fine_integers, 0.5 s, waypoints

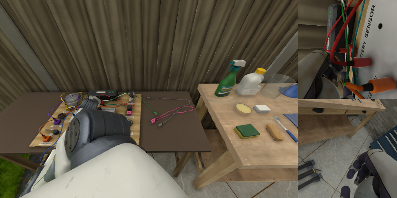R 393 -471 1092, 0 0 -100, 100 0 0, 6, tips 18 32 106, 18 62 108, 7 44 74, -10 40 66, -22 39 59. L 38 718 864, -46 45 -76, -71 -70 1, 1, tips 16 -36 106, 19 -59 109, 6 -45 62, -10 -41 56, -22 -42 51. Base. Head 58 43. Camera 94 70 1447, 38 62 -69, 85 -52 0
39255,-47070,109190,-22217,-22190,85,647,1809,3152,10620,1824,6242,10785,659,4354,7387,-980,4028,6599,-2151,3949,5940,3779,71816,86379,-25168,10636,9258,80,1649,-3583,10639,1880,-5850,10930,642,-4475,6243,-1035,-4143,5648,-2183,-4152,5129,0,0,0,10195,7592

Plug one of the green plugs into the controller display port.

39226,-47081,109206,-22219,-22192,80,743,1796,3134,10630,1822,6199,10742,659,4393,7362,-981,4024,6562,-2151,3946,5920,4094,70697,87568,-26664,13515,4937,26,2183,-6287,8515,2579,-2944,8424,643,-4479,6231,-1024,-4334,5554,-2119,-4082,5139,-5,3,8,10177,7593
